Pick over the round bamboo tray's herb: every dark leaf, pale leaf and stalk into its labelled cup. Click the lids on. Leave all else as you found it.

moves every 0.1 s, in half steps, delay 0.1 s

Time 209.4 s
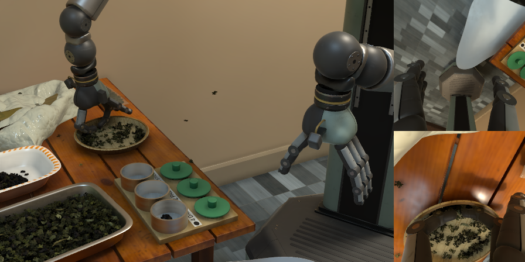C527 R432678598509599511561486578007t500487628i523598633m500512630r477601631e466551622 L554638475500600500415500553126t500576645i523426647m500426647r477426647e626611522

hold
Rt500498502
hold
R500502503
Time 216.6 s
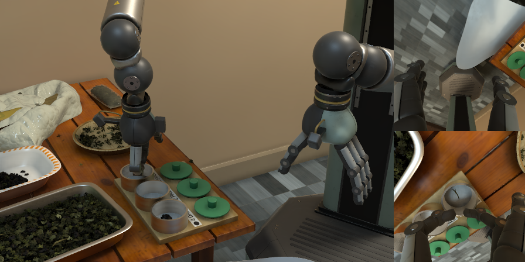C527 R467663530501599512511488599013t500484628i523598633m500515631r477599632e465556585 L554637475500600500415500553126t500576645i523426647m500426647r477426647e626611522

R452496625496480499500r500502498
R452496625496480499500
R452498625494482500500
R452500622494482500500r500503497
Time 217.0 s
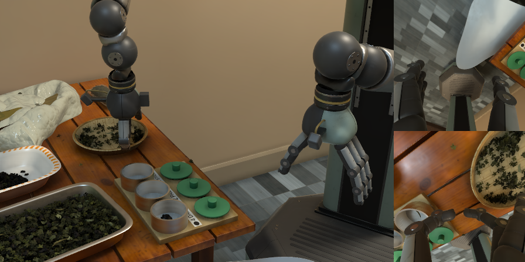C527 R456663557500600509496491600013t500484628i523602630m500515631r477601631e463549611 L554638475500600500415500553126t500576645i523426647m500426647r477426647e626611522

R452504622496482499500
R453508621496482499500
R459508604494484500500
R468506579496488501500
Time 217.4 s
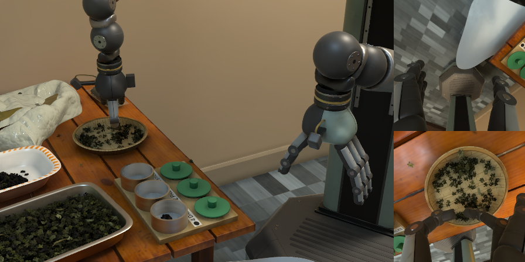C527 R445664583500600505482495598014t500484628i523602629m500515631r477600631e466541630 L554638475500600500415500553126t500576645i523426647m500426647r477426647e626611522

R485502542
R497498514500498500500
hold
hold
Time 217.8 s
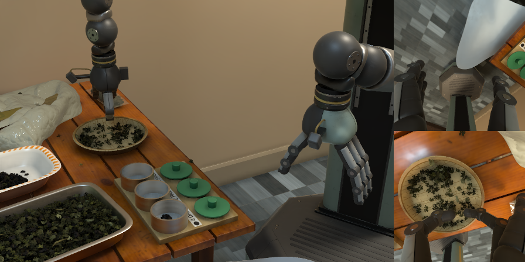C527 R440665594499600503477497597014t500484628i523602629m500515631r477600631e467538635 L554638475500600500415500553126t500576645i523426647m500426647r477426647e626611522

hold
hold
R497518494507492501500m500499500r500502498
R493536493513486504500t500503499i500499501m500494497r500501499
R494542491511488503500t500501501i500501500m500498500r500502498
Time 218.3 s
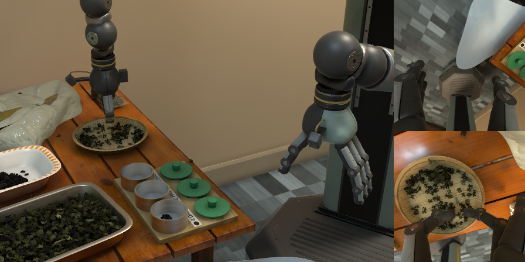C527 R440668593499600506473494596013t500484628i523602629m500515631r477600631e467539634 L554637475500600500415500553126t500576645i523426647m500426647r477426647e626611522

R497538497506494503500t500502500m500497499e491526462
R501526501503498503500t500506498i500496503m500492496r500500499
R501512501t500499500i500499500m500500501r500503497
R506506503t500503498i500500499m500495498r500502498
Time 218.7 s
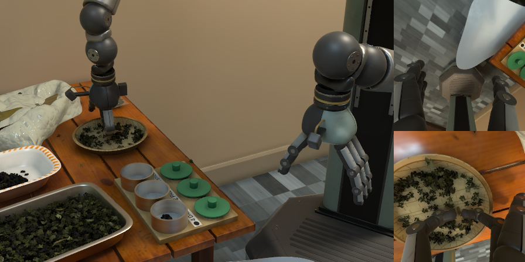C527 R439675593496599511469489594004t500487628i523599632m500509628r477598633e465545626 L554637475500600500415500553126t500576645i523426647m500426647r477426647e626611522

R506506500t500499501m500504502r500504496
R506506500
R504504501m500504502
R504504504
